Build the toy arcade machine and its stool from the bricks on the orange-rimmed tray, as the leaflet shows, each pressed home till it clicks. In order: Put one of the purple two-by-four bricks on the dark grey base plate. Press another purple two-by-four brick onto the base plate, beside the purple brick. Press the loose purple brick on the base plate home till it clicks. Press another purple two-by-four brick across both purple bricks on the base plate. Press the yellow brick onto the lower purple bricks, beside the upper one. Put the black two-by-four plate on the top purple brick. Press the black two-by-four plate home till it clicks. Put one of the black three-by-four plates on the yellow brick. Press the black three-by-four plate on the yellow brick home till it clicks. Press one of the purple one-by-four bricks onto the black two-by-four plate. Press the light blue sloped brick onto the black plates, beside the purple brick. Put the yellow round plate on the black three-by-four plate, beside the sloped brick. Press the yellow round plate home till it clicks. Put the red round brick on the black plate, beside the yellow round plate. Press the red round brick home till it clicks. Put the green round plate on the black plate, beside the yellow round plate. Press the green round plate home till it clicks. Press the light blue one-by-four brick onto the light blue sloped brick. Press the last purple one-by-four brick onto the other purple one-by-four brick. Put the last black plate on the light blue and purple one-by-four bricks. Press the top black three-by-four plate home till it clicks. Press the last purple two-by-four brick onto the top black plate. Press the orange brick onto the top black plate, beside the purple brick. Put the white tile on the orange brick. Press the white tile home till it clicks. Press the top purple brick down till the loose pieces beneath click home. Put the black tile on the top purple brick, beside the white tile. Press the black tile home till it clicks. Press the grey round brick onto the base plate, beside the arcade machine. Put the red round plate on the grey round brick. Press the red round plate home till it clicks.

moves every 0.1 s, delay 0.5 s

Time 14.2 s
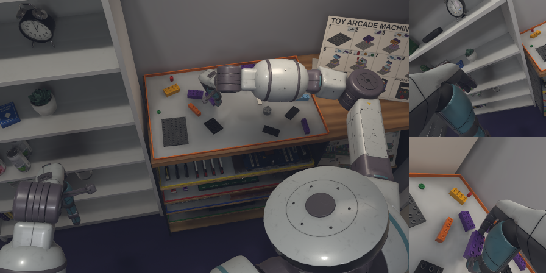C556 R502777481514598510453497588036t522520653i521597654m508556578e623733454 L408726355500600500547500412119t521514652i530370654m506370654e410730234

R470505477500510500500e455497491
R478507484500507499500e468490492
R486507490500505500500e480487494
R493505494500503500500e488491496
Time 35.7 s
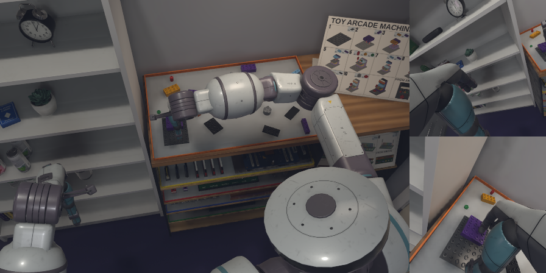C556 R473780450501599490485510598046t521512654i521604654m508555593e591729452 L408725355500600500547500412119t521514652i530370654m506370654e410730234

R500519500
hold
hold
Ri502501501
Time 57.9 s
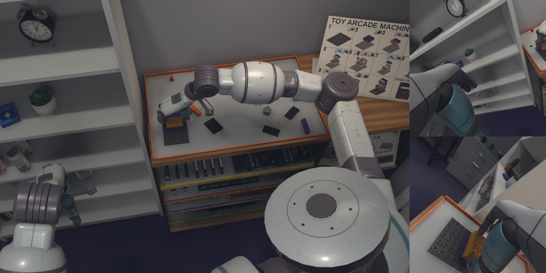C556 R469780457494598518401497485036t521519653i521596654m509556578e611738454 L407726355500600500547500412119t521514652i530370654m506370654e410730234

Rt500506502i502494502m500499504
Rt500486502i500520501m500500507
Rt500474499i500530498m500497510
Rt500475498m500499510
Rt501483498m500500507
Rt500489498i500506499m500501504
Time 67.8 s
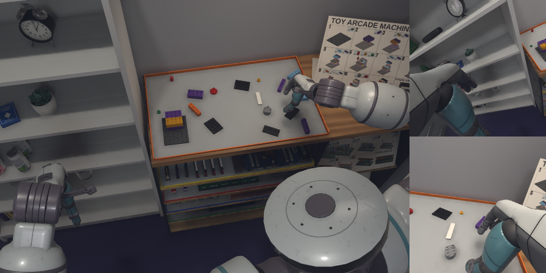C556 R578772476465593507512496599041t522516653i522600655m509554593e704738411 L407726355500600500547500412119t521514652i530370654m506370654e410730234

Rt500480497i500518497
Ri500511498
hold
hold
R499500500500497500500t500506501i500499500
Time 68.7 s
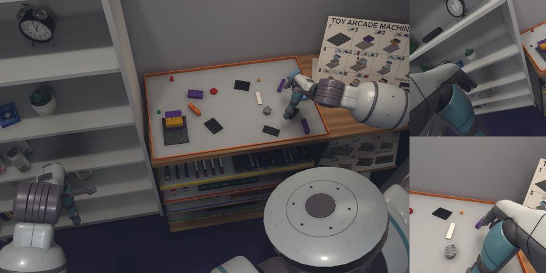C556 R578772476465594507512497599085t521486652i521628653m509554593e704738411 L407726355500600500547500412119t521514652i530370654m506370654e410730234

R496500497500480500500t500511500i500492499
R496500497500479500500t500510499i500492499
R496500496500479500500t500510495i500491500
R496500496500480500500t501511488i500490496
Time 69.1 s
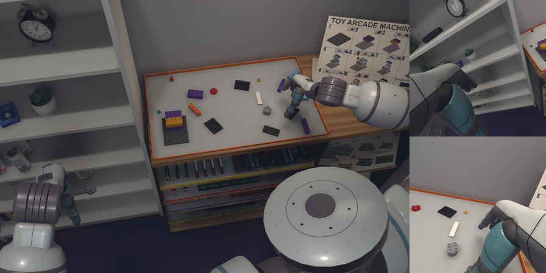C556 R577772475465594502498496600068t522499653i521620656m509554593e706738409 L407726355500600500547500412119t521514652i530370654m506370654e410730234

R495500496500480501500t502511482i500490490
R495500496500480501500t502507487i502490485
R495501496500479500500t501506492i503491485
R495500496500479500500t500507497i502491490
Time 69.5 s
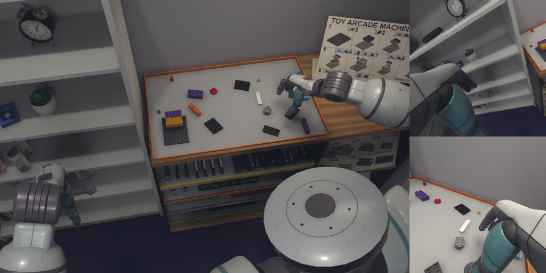C556 R575773473467594493470496595049t522512652i522609655m509554593e708738406 L407726355500600500547500412119t521514652i530370654m506370654e410730234

R495500496500479500500i502491495
R494500496500480501500t500502499i500497499
R494501496499480500500t500499500i500497500
R494501496499480500500i500498500e489500513
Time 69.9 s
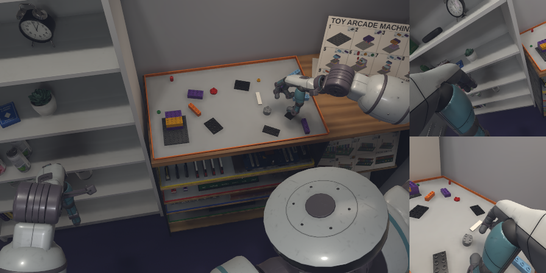C556 R573773471470594485444496583030t524523635i524594640m509554593e708738407 L408726355500600500547500412119t521514652i530370654m506370654e410730234

R494501496500479500500t500503500e489498513
R494500496500479500500t500502499i500498499m500500499e486500515
R495500495500480500500t501508498i501493498m500500497
R494501495500480500500t500502500i500500501m500499500
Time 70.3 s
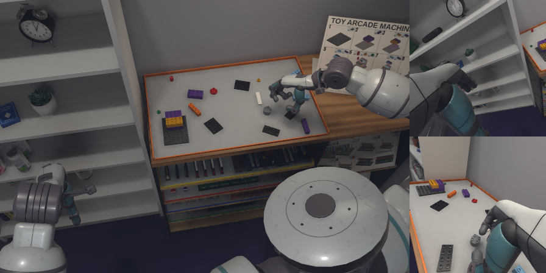C556 R571773469476594477423496564022t524528633i525587635m509554593e705739410 L408726355500600500547500412119t521514652i530370654m506370654e410730234

R494501495500480500500t500502500i500498500m500499500
R494501495500479500500t500499501i500503501m500500502
R494501495499479500500i500502500
R494500495500480500500
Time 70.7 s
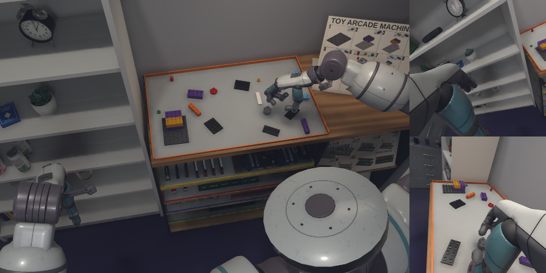C556 R569773467483594472408496539018t524531633i526583634m509555592e700739416 L407726355500600500547500412119t521514652i530370654m506370654e410730234

R493500495500480500500
R494500495500479499500
R494501495500479499500e476501518
R494500495500480500500e476500517
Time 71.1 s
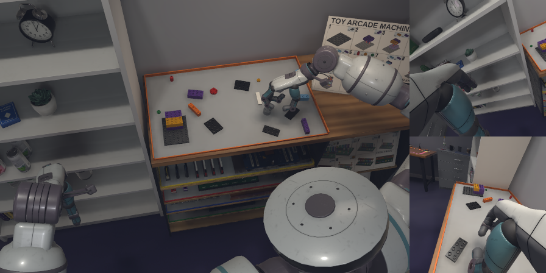C556 R567773464491595469401495512016t524532633i526584635m509554593e693741423 L407726355500600500547500412119t521514652i530370654m506370654e410730234

R494500494500480500500e476501516
R494500494500479500500e473502517
R494501494500479499500
R494501495500480499500
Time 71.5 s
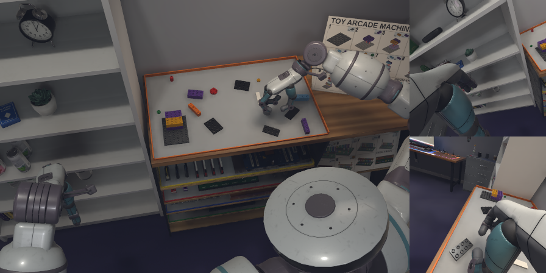C556 R565773462501595468402495483017t524532633i526585635m509554593e684743430 L407726355500600500547500412119t521514652i530370654m506370654e410730234

R493500494500480499500
R494500494500480500500
R494500494500479500500
R494501494500479500500e474499512
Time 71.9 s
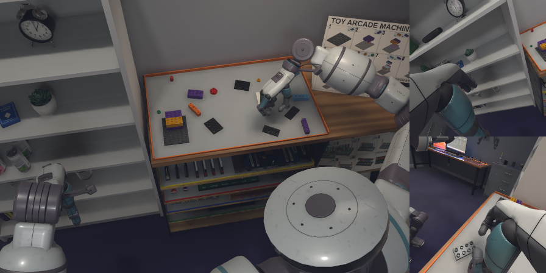C556 R563773460509595470410495456017t524532633i526585635m509554593e675743436 L408726355500600500547500412119t521514652i530370654m506370654e410730234

R494501494500480499500
R494500494500481499500
R495500494500482500500
R496500495500484500500
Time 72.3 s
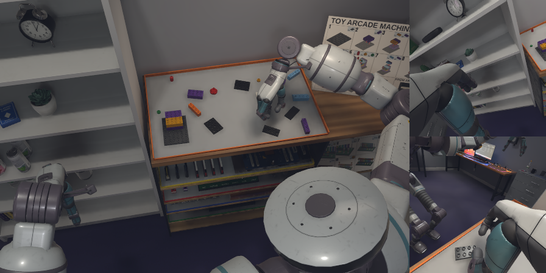C556 R561774458516595474426494433017t524532633i526585635m509554593e665745442 L407726355500600500547500412119t521514652i530370654m506370654e410730234

R497500496500487499500
R497500497500490499500
R498500498500493500500
R499500499
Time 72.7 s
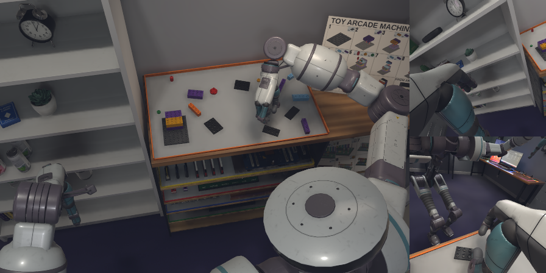C556 R559774456523595480447494415017t524532633i526585635m509554593e656745446 L407726355500600500547500412119t521514652i530370654m506370654e410730234

hold
hold
hold
R501508499e503500499
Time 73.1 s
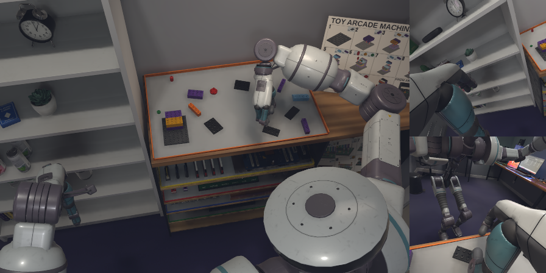C556 R558774455526595483460495408017t524532633i526585635m509554593e651745448 L407726355500600500547500412119t521514652i530370654m506370654e410730234

R502517499e503503499
R504525499e505508498
R504527499499499500500e504510498
R503527499
R501524499
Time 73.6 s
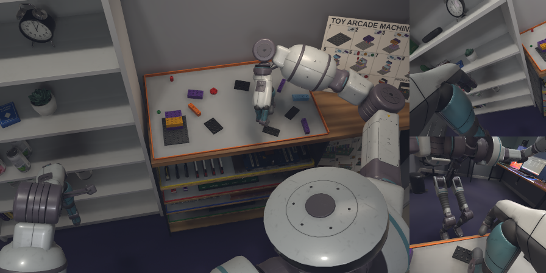C556 R558775455526595484461495408017t524532633i526585635m509554593e651745448 L407726355500600500547500412119t521514652i530370654m506370654e410730234

R500519500
R500515500
R500511500
R500508500
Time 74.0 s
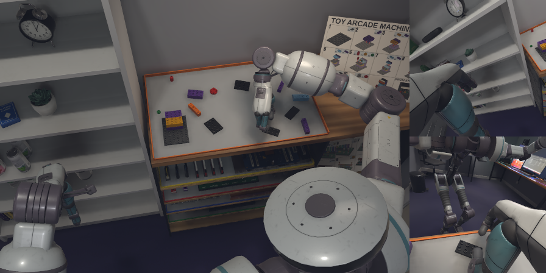C556 R560785454526595483462494408017t524532633i526585635m509554593e652749447 L408726355500600500547500412119t521514652i530370654m506370654e410730234

hold
hold
hold
Rt500499500
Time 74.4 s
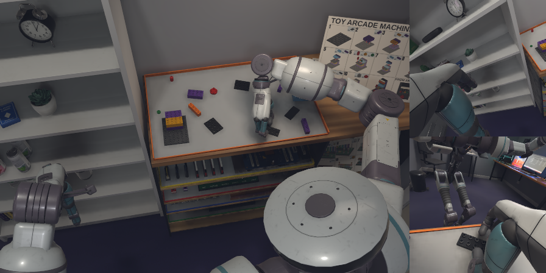C556 R560792454526595483462494408017t524532633i526585635m509554593e653752446 L407726355500600500547500412119t521514652i530370654m506370654e410730234

R500500500t500502500i500499500
Rt500505500i500495500
hold
Ri501495500
Rt500498500i500499500
Rt500500499i501497499m500500498
Rt500503498i500496498m500499496
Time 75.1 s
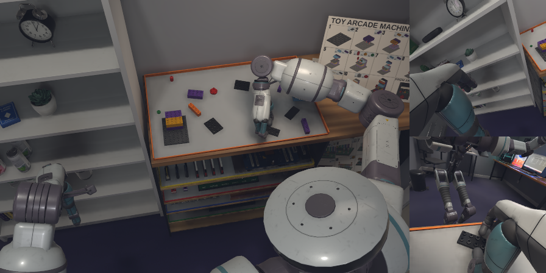C556 R560792454526595483462494408015t524534633i526583635m509554593e653752446 L407726355500600500547500412119t521514652i530370654m506370654e410730234

Ri501495498
Rt501506499i501494498m500500496
Rm500500496
Rt500506498m500500496
Rm500500496
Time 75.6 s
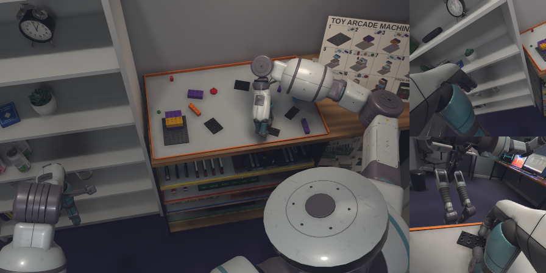C556 R560792454526595483462494408013t524534633i526581635m509554592e653752446 L407726355500600500547500412119t521514652i530370654m506370654e410730234

hold
Rm500500496
hold
Rm500500496
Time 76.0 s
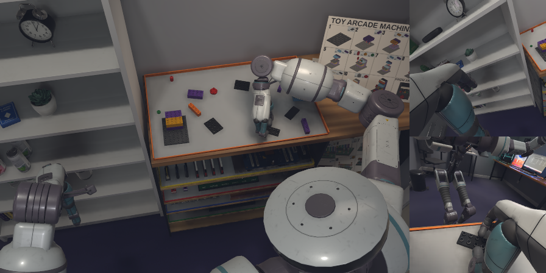C556 R560792454526595483462494408012t524534633i526581636m509554587e653752446 L407726355500600500547500412119t521514652i530370654m506370654e410730234

R500496500
R500489500m500501498
R497483499500503500500
R492482498500509500500e503490500
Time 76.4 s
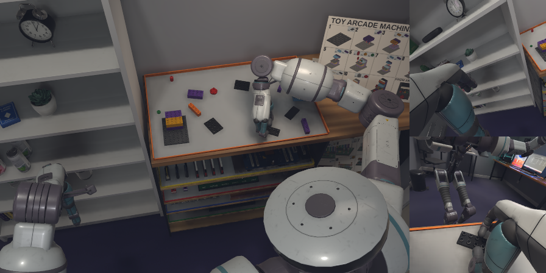C556 R560792454526595483462494408012t524535633i526581636m509554582e653752446 L407726355500600500547500412119t521514652i530370654m506370654e410730234

R486485497500514500500
R482490497500518500500
R480495496500519500500
R480497496500520500500
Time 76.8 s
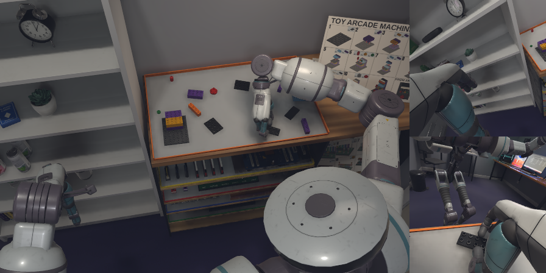C556 R560790454526595483462494408012t524535633i526581636m509554579e653751447 L407726355500600500547500412119t521514652i530370654m506370654e410730234

R480497496500521501500
R481498495500521501500e512497496
R481498496500521501500
R481498495500521501500
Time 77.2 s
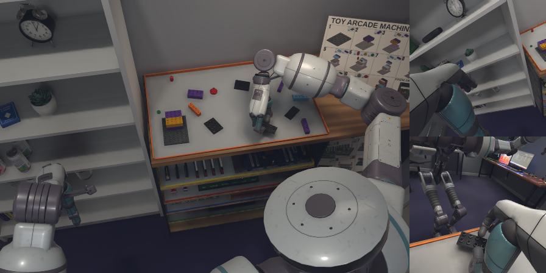C556 R554784453522595478444494417013t524535633i526581636m509555579e654749446 L407726355500600500547500412119t521514652i530370654m506370654e410730234

R480498496500521501500
R480498495500521501500
R480498495500521501500
R481498495501521501500e510494496
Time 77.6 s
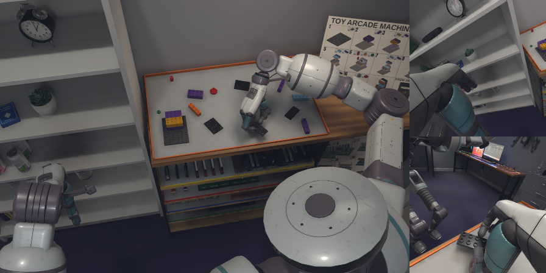C556 R545783451516595473423495436013t524535633i526581636m509555579e657748445 L407726355500600500547500412119t521514652i530370654m506370654e410730234

R481498495501521501500e510493496
R480497496500521501500e508492497
R480498496500521501500
R479498497500520501500
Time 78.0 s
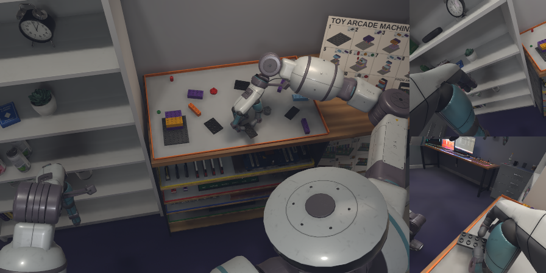C556 R537782449508595469408495461013t524535633i526581636m509555579e661748444 L407726355500600500547500412119t521514652i530370654m506370654e410730234

R479498499501520501500
R478498501501521501500
R477498502501521501500
R476498504501521501500
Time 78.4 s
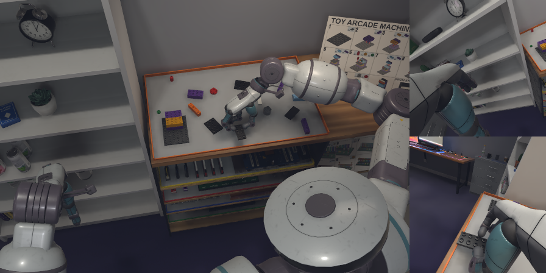C556 R528781448499595468401495488013t524535633i526581636m509555579e663745443 L408726355500600500547500412119t521514652i530370654m506370654e410730234

R476497506501521501500e491489504
R476498507501521501500e488489505
R475497508501520501500e485490506
R474499509501520501500
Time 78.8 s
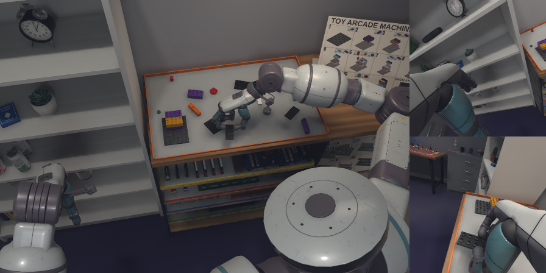C556 R520781448490595470401495516013t524535633i526581636m509555579e662743443 L407726355500600500547500412119t521514652i530370654m506370654e410730234

R474498510501521500500
R474498509501521500500
R474497509501521500500
R474498509501521500500
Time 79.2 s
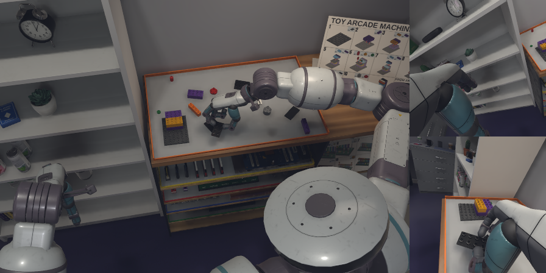C556 R510780450482595474410494543013t524535633i526581636m509555579e657739446 L408726355500600500547500412119t521514652i530370654m506370654e410730234

R473498509501521500500e466495508
R473498509502521500500e463494508
R473497509502521500500e460493507
R474499509501521500500
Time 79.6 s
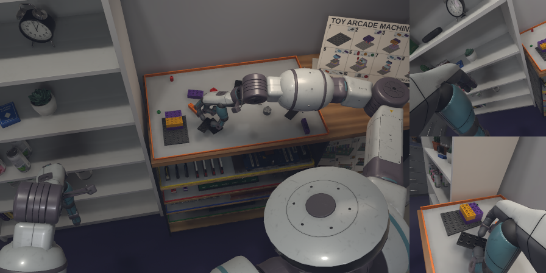C556 R499779455475595480425495566012t524535633i526581636m509555579e647738449 L407726355500600500547500412119t521514652i530370654m506370654e410730234

R474497509501520500500t502505498m500501500
R475499508501520500500
R477498507501518500500
R481499507501515499500e467494501
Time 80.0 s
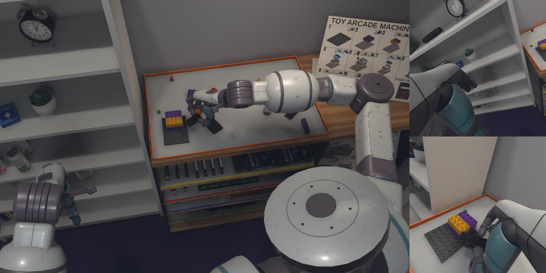C556 R488778459470595488447494585012t524535633i526581636m509555579e633736452 L408726355500600500547500412119t521514652i530370654m506370654e410730234

R486499505501511499500
R490499503501508500500
R493498502501505500500
hold
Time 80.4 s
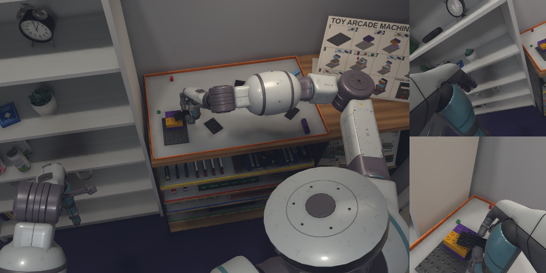C556 R478777463467594496472495596013t525534633i526580636m509556579e617735454 L408726355500600500547500412119t521514652i530370654m506370654e410730234

hold
hold
R500504501
R500507502500499500500
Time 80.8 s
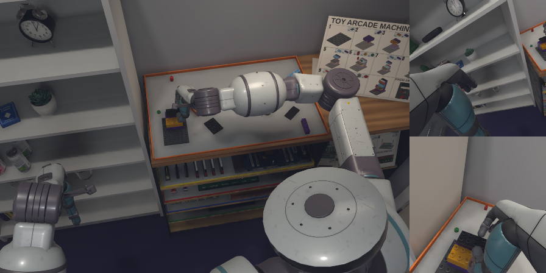C556 R473776465467595501486494599013t526534633i526580636m509556579e609734454 L407726355500600500547500412119t521514652i530370654m506370654e410730234

R499508502
R499506501
R500504500
R500504501
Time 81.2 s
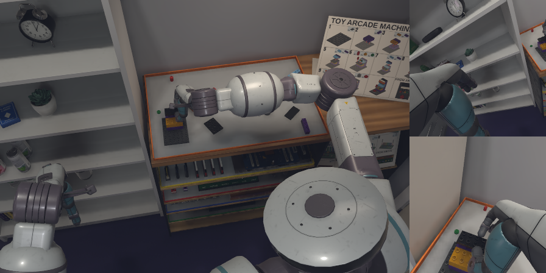C556 R472776465468595502487494599013t526534633i526580636m509556579e609734454 L407726355500600500547500412119t521514652i530370654m506370654e410730234

R500503502
R500503501t499506498
R500502501
hold
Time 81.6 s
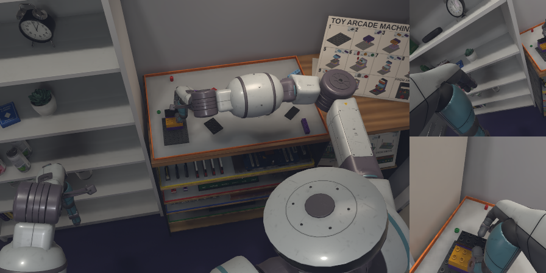C556 R472779466468595501486494599013t526534633i526580636m509556579e609736454 L407726355500600500547500412119t521514652i530370654m506370654e410730234

hold
R500501500
Rt499504498i500496498
R500500500t500501499i500498499
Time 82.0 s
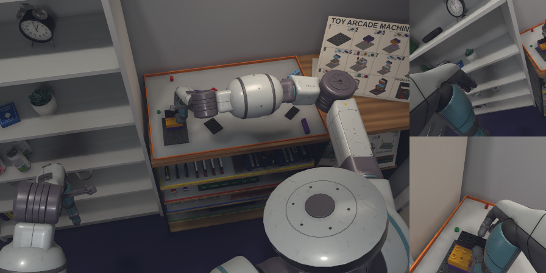C556 R472780466468595501486494599013t525534633i526580636m509556579e609736454 L407726355500600500547500412119t521514652i530370654m506370654e410730234

Rt500499500i500501500
hold
Rt500498500i500501500
Rt500498500i500502500
Rt500496500i500505500m500499505
Rt499498500i499505500m500500507
Rm500500507
Rm500500507
R500499500m500499506
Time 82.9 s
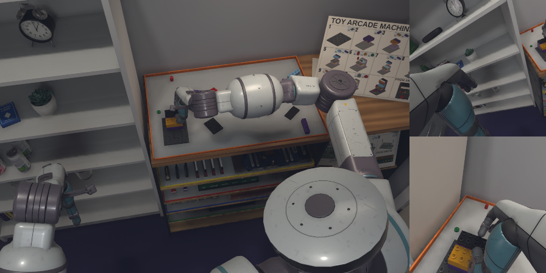C556 R472780466468595501486494599016t525532633i526582635m509556579e609736454 L408726355500600500547500412119t521514652i530370654m506370654e410730234

R500493500m500499505
R500487499500499500500e499490499
R498486495496498499500m500500502
R497491490493497499500
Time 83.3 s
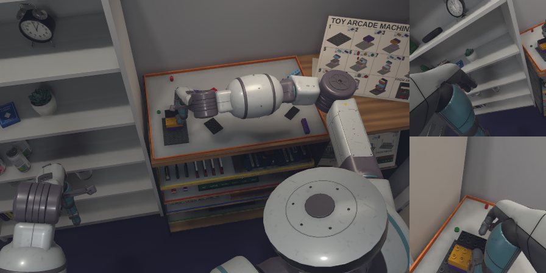C556 R472780466468595501486494599020t524530633i525586636m509555587e609736454 L407726355500600500547500412119t521514652i530370654m506370654e410730234

R497497488491497498500
R497499489492497498500
R497500490493498498500
R497500492494498499500
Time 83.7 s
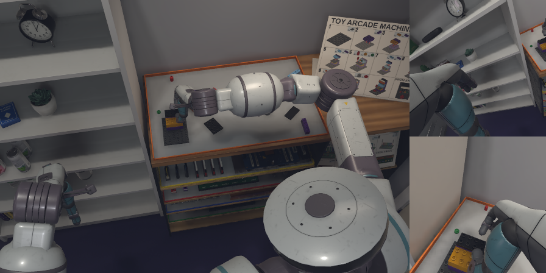C556 R472776466468595500485495599019t524530633i525586636m509554592e609733454 L408725355500600500547500412119t521514652i530370654m506370654e410730234

R498501494
R499502497498499499500
R500505499
R500507500499500500500
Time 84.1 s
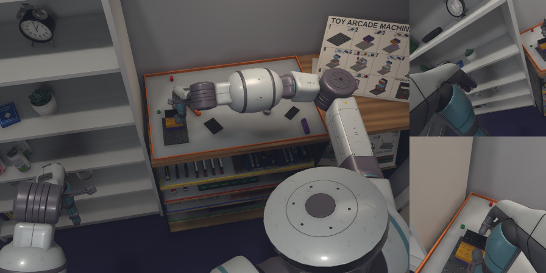C556 R471776460471595488481507598019t524530633i525587636m509554593e607734454 L407726355500600500547500412119t521514652i530370654m506370654e410730234

R501509500
R501509500
R501510500
R500512500e500502500
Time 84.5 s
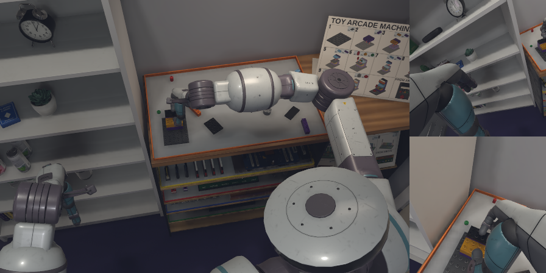C556 R470776459472595484480511597019t524530633i525587636m509554593e606734454 L407726355500600500547500412119t521514652i530370654m506370654e410730234

R500514500
R500516499
R500518499i499503504
R500520498
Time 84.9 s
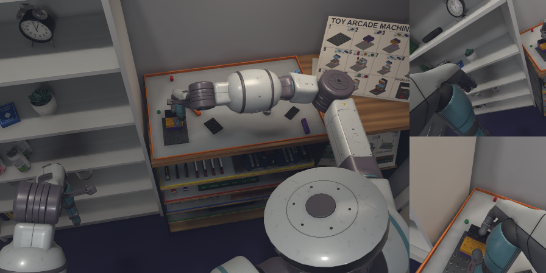C556 R470778459471594484480510597019t524530633i526585634m509554593e607736454 L408725355500600500547500412119t521514652i530370654m506370654e410730234

Ri498504506
Ri498505507
R500512498i497506507
R500506498i497507508
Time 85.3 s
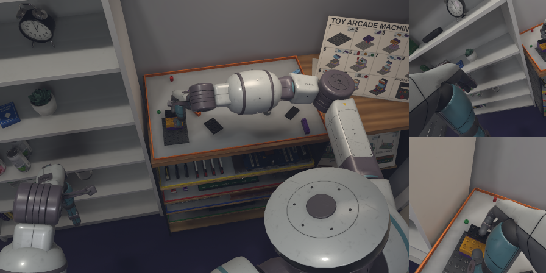C556 R470779459471594485480509598018t524530633i526584632m509554593e607736454 L408725355500600500547500412119t521514652i530370654m506370654e410730234

R500500498i497507508
R500497498i497507507
R500498499
Ri498506502
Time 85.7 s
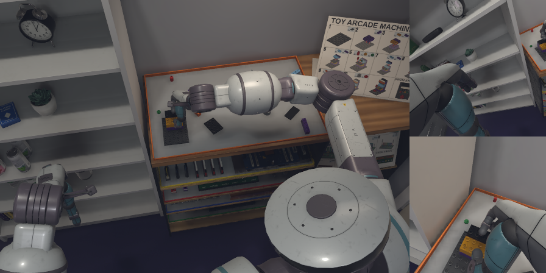C556 R470779459471595486480508598018t524530633i526584632m509554593e607736454 L408725355500600500547500412119t521514652i530370654m506370654e410730234

Ri499504501
R500503501i499503500
Ri500501498
Ri500500498
